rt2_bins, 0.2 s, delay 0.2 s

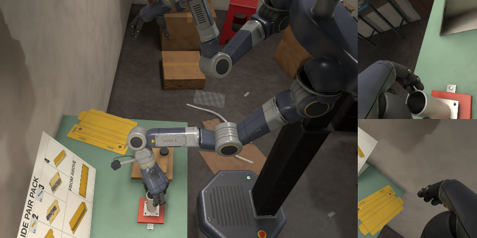R 541 -116 519, 0 0 -100, 100 0 0, 96, tips 15 -12 123, 21 106 124, 4 106 125, -13 107 122, -28 104 102. L 536 288 123, 0 0 -100, 55 -83 0, 42, tips 15 -18 124, 24 -75 125, 6 -75 125, -10 -40 66, -21 -39 60. Base. Camera 546 842 1173, -9 -66 -75, -100 6 7

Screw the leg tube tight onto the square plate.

0 128 128 128 128 128 128 0 128 128 128 128 128 128 128 128 128 128 128 128 128 128 128 128 128 128 128 128 126 171 128 126 127 128 131 128 128 131 128 128 128 128 128 128 128 128 128 128
